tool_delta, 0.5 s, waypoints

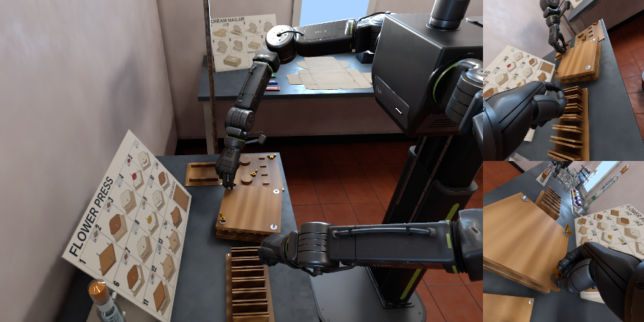R -37 664 746, -6 100 1, -35 -1 -94, 6, tips 12 30 104, 21 48 106, 6 47 105, -8 36 47, -19 35 43. L 79 613 416, 0 100 0, 60 0 -80, 0, tips 28 -66 79, 24 -93 101, 4 -33 54, -8 -32 50, -18 -31 46. Base. Camera 736, 0 61 79, 100 0 0

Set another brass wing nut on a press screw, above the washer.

R500499500503499588494t504511497i497492497m499495498r500499500l501500499 L499499500t500499500i500500500m500500500r500500500l500500501 B500500500
